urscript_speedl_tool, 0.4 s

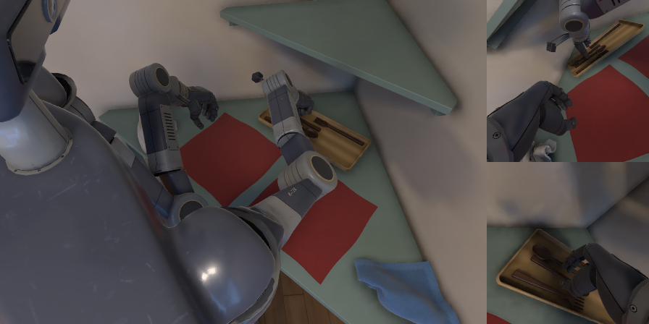R 135 732 718, 0 100 0, 71 0 71, 17, tips 15 31 125, 23 63 125, 6 63 126, -10 40 66, -21 39 60. L -138 624 606, 0 100 0, -65 0 -76, 24, tips 15 -28 125, 21 -67 125, 4 -66 125, -12 -67 122, -28 -69 109. Base. Camera 776, -4 81 59, 100 5 0

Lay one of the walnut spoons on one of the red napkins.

speedl(in_tool([0.003, 0.001, 0.002, 0.00, 0.00, 0.00]), a=5) # right
rq_move(209) # right
set_thumb([0.000, 0.000, 0.000]) # right
set_index([0.000, 0.000, 0.000]) # right
set_middle([0.000, 0.000, 0.000]) # right
set_ring([0.000, 0.000, 0.000]) # right
set_little([0.000, 0.000, 0.000]) # right
speedl(in_tool([0.000, 0.000, 0.000, 0.00, 0.00, 0.00]), a=5) # left
rq_move(193) # left
set_thumb([0.000, 0.000, 0.000]) # left
set_index([0.000, 0.000, 0.000]) # left
set_middle([0.000, 0.000, 0.000]) # left
set_ring([0.000, 0.000, 0.000]) # left
set_little([0.000, 0.000, 0.000]) # left
set_base([0.000, 0.000, 0.000])
